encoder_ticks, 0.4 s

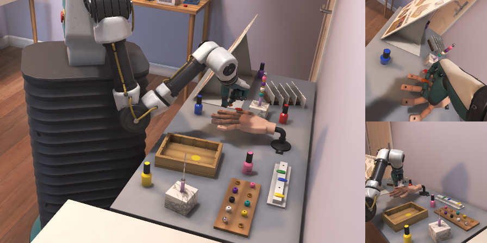R joints 10 7 128 28 -98 -23, 432 -185 97, 3 1 -100, 80 60 3, 3, tips 18 34 106, 19 58 108, 7 45 64, -10 42 57, -22 41 52. Torso joints 295. Camera -132 -1349 761, 28 82 -50, 96 -28 7
2160,2127,3503,2366,931,1786,3,18,34,106,19,58,108,7,45,64,-10,42,57,-22,41,52,295

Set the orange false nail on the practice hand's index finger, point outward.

2175,2082,3476,2430,872,1641,1,18,35,105,19,55,106,7,44,65,-10,42,57,-21,40,53,295
